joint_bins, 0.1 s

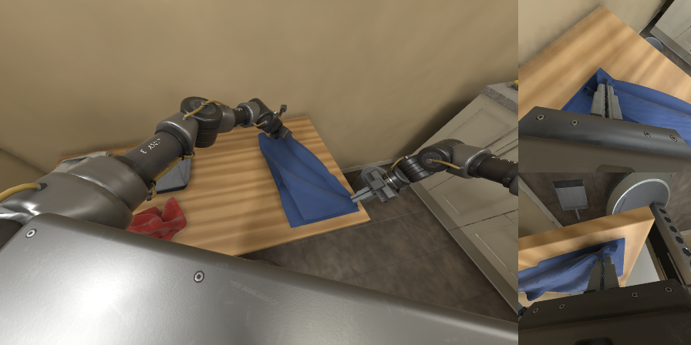R joints 82 46 -115 81 -50 38 -167, 479 -288 837, -27 59 -76, -90 -43 -1, 4. L joints 76 1 -111 40 -27 0 -80, 769 17 838, 53 -37 -77, -57 -82 0, 3. Torso joints 762. Base. Head 12 56. Camera 120 14 1446, 55 12 -83, 21 -98 0

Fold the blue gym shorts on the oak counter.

128 128 128 128 128 128 128 11 128 128 128 127 128 128 128 3 128 128 128 128 128 128
